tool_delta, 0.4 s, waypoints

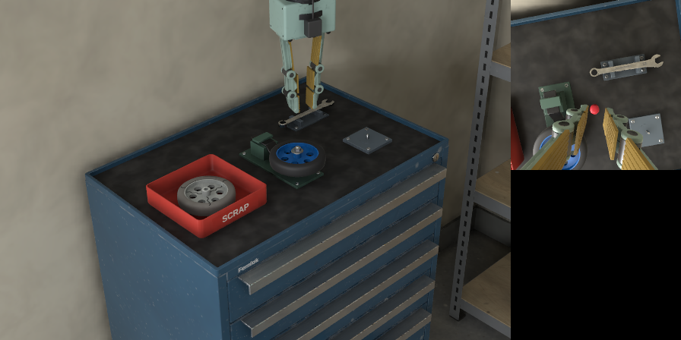R 75 880 1667, 0 100 0, 92 0 39, 29. Camera 1001, -2 54 84, 100 3 0

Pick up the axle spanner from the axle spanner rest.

R533518500500500430500
